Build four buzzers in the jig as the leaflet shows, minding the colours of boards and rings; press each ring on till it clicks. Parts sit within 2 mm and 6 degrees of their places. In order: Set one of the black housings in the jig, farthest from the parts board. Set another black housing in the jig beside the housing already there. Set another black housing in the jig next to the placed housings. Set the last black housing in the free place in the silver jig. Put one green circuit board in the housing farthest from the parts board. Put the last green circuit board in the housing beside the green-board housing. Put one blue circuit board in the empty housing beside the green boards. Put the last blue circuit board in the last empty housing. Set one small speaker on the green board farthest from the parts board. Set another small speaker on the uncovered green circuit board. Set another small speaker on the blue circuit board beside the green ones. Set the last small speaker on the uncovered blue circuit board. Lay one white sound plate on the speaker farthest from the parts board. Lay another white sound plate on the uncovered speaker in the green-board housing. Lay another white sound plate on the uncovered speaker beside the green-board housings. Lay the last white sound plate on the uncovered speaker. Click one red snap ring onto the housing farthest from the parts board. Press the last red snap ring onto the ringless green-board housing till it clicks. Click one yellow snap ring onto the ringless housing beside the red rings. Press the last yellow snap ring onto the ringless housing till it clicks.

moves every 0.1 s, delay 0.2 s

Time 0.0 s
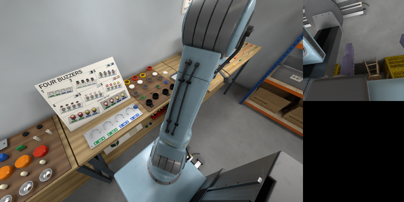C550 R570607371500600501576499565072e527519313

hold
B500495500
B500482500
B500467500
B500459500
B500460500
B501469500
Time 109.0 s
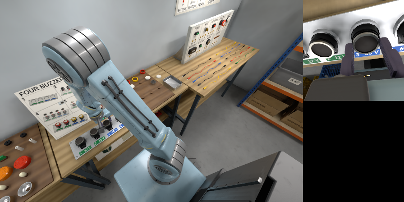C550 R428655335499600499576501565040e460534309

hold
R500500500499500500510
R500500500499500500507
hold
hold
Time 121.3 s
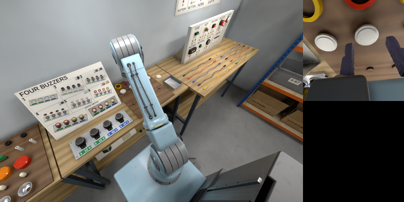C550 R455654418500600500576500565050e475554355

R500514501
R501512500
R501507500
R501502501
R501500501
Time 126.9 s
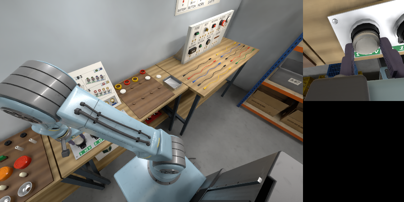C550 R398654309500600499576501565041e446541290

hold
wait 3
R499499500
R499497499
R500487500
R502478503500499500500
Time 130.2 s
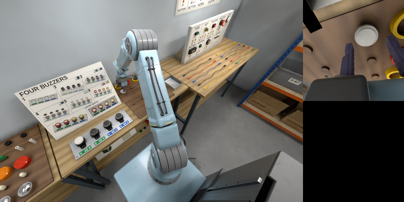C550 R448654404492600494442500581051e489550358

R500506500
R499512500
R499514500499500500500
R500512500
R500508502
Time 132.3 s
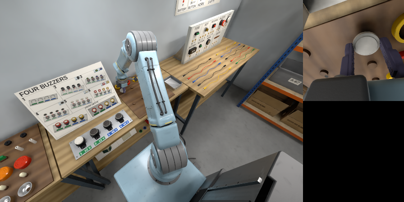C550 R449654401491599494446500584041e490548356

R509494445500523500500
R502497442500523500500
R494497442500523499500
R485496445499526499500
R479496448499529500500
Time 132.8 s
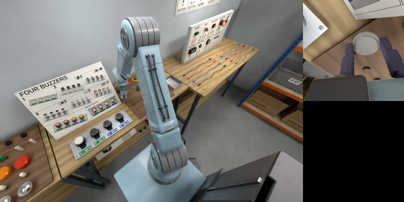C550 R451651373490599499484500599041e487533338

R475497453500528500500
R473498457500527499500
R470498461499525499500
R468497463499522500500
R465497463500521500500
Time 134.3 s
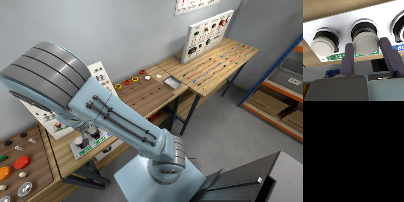C550 R413651322492599507576501565041e455534292

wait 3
R500502500
R500505500
R500506500
R500506500
R500504500
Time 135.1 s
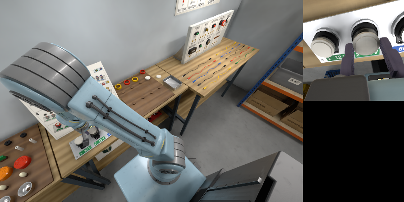C550 R413653322492599507576501565041e454534293

R500503499
R500501499
hold
hold
R500500500500500500510
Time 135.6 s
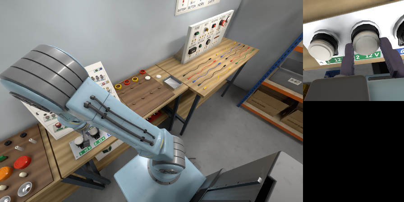C550 R413654322492599507576501565041e453535293

R500500500500500500507
hold
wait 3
R499499500
R498497499
R499488500
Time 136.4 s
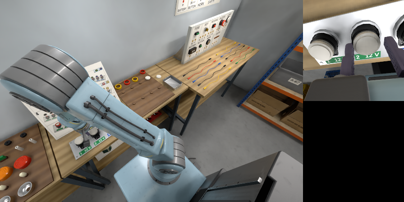C550 R413654322492599507576501565048e453535293

R502480503
R509479514
R516484527499500499503
R524492541499501499503
R529499549499501499500
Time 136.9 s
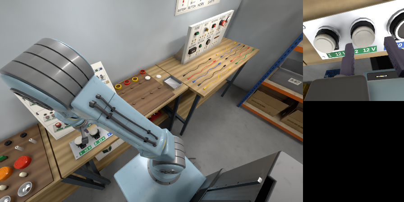C550 R415646326493599507576501565048e460530295

R531502552499500499500
R531502552
R532502553499500499500
R532502553
R532502552499500499500
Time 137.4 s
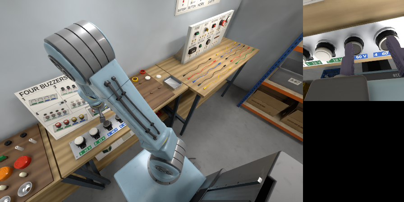C550 R433646356495600505576501565051e466531313

R532502553
R532502553499500499500
R531502553
R531502553500500499500e509514531
R532502553499500499500
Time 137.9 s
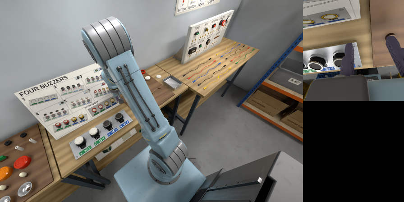C550 R450647385496600503576501565051e473536332

R531502552
R532502552
R532503553500501499500
R532503553
R531502552499500499500
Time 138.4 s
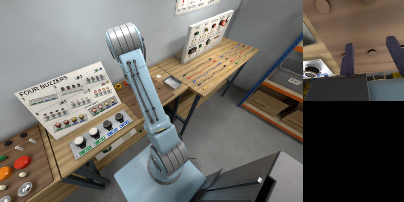C550 R468648414498600502576500565051e480546350

R531502552
R529503549499500499500
R525505541
R516510527
R508515513
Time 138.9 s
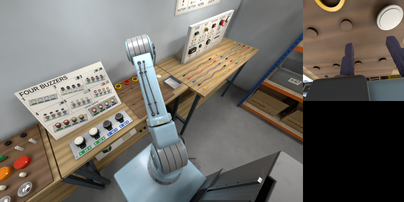C550 R484650440500600500576500565051e489563368

R502510504
R500504501
hold
hold
hold
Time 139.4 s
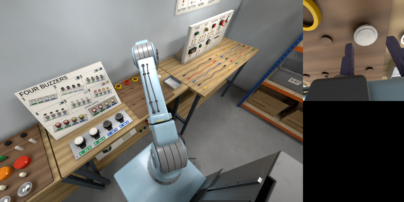C550 R486654444500600500576500565051e491567371

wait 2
R500506500
R500512500
R500514500
R500512499
R501507500
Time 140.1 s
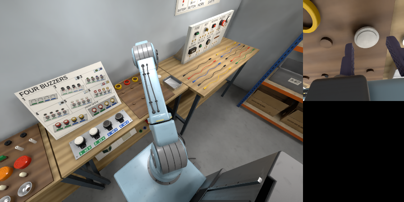C550 R486658444500600500576500565051e490569372

R502502502
hold
hold
R500500500500500500486
hold
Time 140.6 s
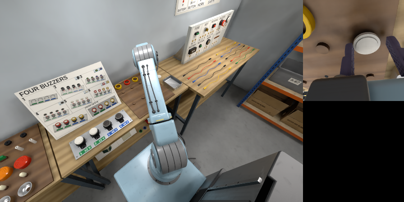C550 R486660444500600500576500565051e491570372

hold
R500500500500500500492
hold
hold
R500500500500500500504
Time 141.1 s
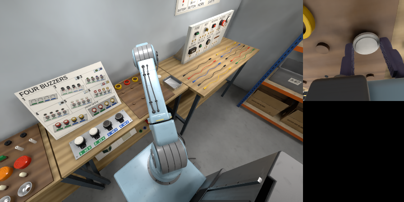C550 R486660444500600500576500565041e491570372

hold
hold
hold
hold
R499489498
R496479493
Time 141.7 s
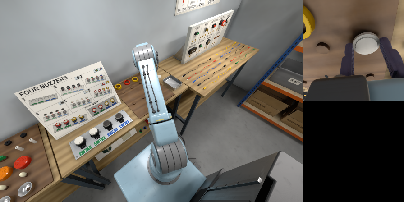C550 R486660444500600500576500565041e491570372

R488479478
R480487462e483468474
R473492450
R471495446
R470497444
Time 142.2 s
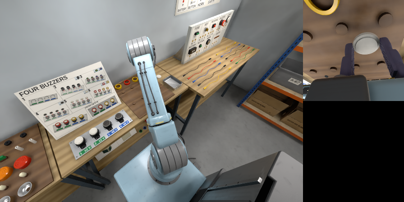C550 R477651426499600500576500565041e485556361

R470497443
R470497444
R469497443
R470497445
R470498445
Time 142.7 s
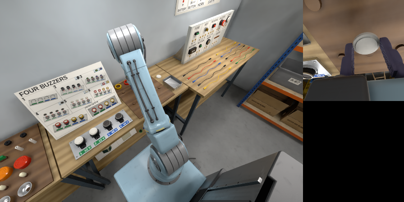C550 R460650395499600500576500565041e476541342

R470497443
R470497443
R470497444
R470497445
R470497444
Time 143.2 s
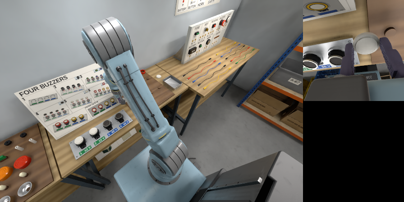C550 R446648368499600500576500565041e470533323

R471498445499500499500
R472498448
R475500455e489498471
R484507471e488503484
R492514485e488506496
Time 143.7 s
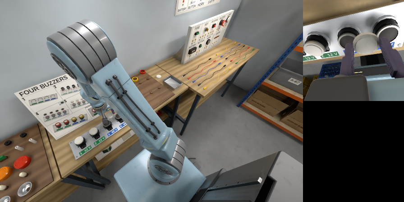C550 R430647339500600500576500565041e464530305

R498511496
hold
R500500500
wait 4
R500502500
R500505500
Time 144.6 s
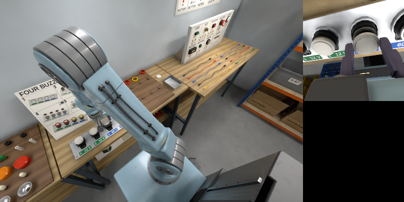C550 R428651335500600499576501565041e460532304

R500506500
R500506500
R500504500
R500503500
hold
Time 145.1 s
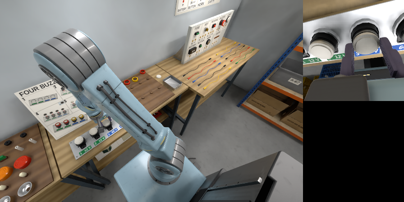C550 R428654335500600499576501565041e459533306

hold
hold
hold
R500500500500500500510
R500500500500500500507
hold
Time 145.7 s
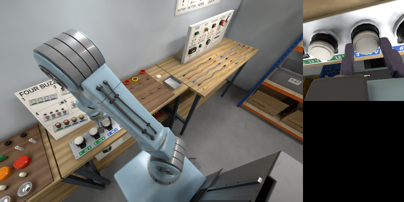C550 R428654335500600499576500565041e459534306

hold
hold
hold
R499499499
R498497499
R499488500
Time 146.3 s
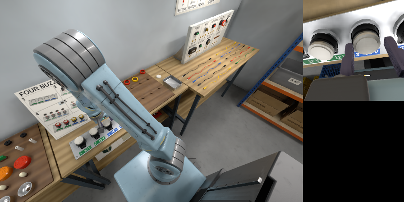C550 R428654335500600499576500565048e459533306

R502480503
R510479513
R518485526500500500503
R527494539
R532501547
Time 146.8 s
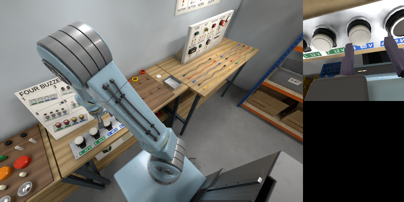C550 R432646341500600500576500565050e465529306

R535504551
R536504551
R536503551
R535504551
R535504551
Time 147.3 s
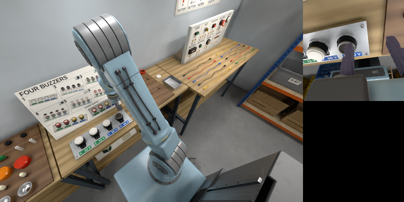C550 R452647371500600499576500565051e472532323

R535503550
R534503550e513513531
R535504551e513515532
R535504551e515517532
R535504551e517519532
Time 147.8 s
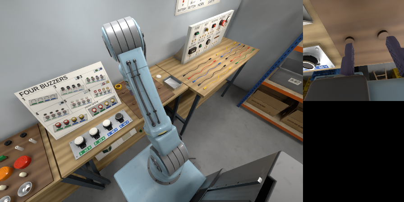C550 R472649398500600499576500565051e480539341

R535504551e518521532
R535504552e519523532
R536504552e520526532
R536504551e520528531
R535503550501500501500e521531530
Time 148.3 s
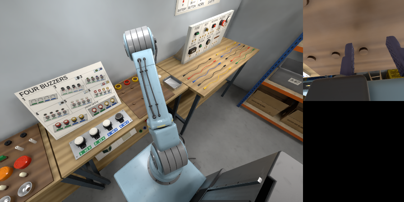C550 R489651424500600499576500565051e490551359

R534503549
R532504546
R528506541
R519512527
R509515513
